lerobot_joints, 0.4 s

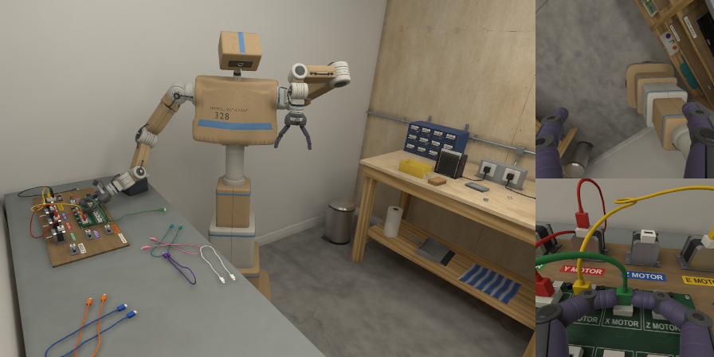R joints -8 38 -22 63 39 -25 154, 337 -677 36, 56 -72 -40, -79 -62 2, 11, tips 0 -14 129, 0 13 130. L joints 129 40 -104 123 -84 31 -99, 312 266 377, 0 0 -100, 0 -100 0, 126, tips 0 75 146, 0 -74 147. Torso joints 716. Base. Camera 1753 66 814, -92 6 -38, 4 100 6
{"right_j1.pos": -8.0, "right_j2.pos": 38.2, "right_j3.pos": -22.0, "right_j4.pos": 62.7, "right_j5.pos": 39.2, "right_j6.pos": -25.2, "right_j7.pos": 153.6, "right_grip.pos": 8, "right_thumb_x.pos": 0.0, "right_thumb_y.pos": -14.0, "right_thumb_z.pos": 129.1, "right_index_x.pos": 0.0, "right_index_y.pos": 13.1, "right_index_z.pos": 129.8, "left_j1.pos": 129.4, "left_j2.pos": 39.9, "left_j3.pos": -104.1, "left_j4.pos": 123.1, "left_j5.pos": -83.8, "left_j6.pos": 31.4, "left_j7.pos": -98.8, "left_grip.pos": 100, "left_thumb_x.pos": 0.0, "left_thumb_y.pos": 74.6, "left_thumb_z.pos": 146.0, "left_index_x.pos": 0.0, "left_index_y.pos": -74.0, "left_index_z.pos": 146.6, "t1.pos": 715.7, "forward.pos": 0.0, "left.pos": 0.0, "turn_left.pos": 0.0}

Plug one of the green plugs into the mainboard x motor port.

{"right_j1.pos": -8.1, "right_j2.pos": 38.3, "right_j3.pos": -21.9, "right_j4.pos": 63.3, "right_j5.pos": 38.9, "right_j6.pos": -26.2, "right_j7.pos": 153.0, "right_grip.pos": 0, "right_thumb_x.pos": 0.0, "right_thumb_y.pos": -8.0, "right_thumb_z.pos": 125.5, "right_index_x.pos": 0.0, "right_index_y.pos": 2.1, "right_index_z.pos": 123.8, "left_j1.pos": 129.4, "left_j2.pos": 39.8, "left_j3.pos": -104.0, "left_j4.pos": 122.9, "left_j5.pos": -83.8, "left_j6.pos": 31.5, "left_j7.pos": -98.8, "left_grip.pos": 100, "left_thumb_x.pos": 0.0, "left_thumb_y.pos": 74.6, "left_thumb_z.pos": 146.0, "left_index_x.pos": 0.0, "left_index_y.pos": -74.0, "left_index_z.pos": 146.6, "t1.pos": 715.2, "forward.pos": 0.0, "left.pos": 0.0, "turn_left.pos": 0.0}
